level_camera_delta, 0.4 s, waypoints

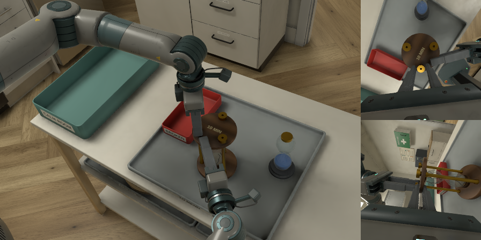R -29 832 620, -18 0 98, 0 100 0, 10. L -45 810 667, 0 100 0, 4 0 -100, 35. Base. Camera 1015, -9 76 65, 99 11 0

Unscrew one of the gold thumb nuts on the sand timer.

R500501500500500500490 L500500500500507500481 B500500500
